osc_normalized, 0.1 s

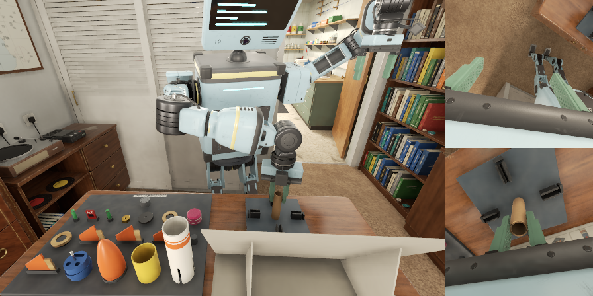R 469 -2 98, 1 0 -100, 45 89 0, 25. L 316 392 421, 0 0 -100, 0 -100 0, 110. Base. Camera 910 -275 521, -87 20 -45, 23 97 -2

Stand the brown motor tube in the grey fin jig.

[-0.001, 0.001, 0.004, 0.000, 0.000, 0.000, 0.27, 0.000, 0.000, 0.000, 0.000, 0.000, 0.000, -1.00, 0.000, 0.000, 0.000]
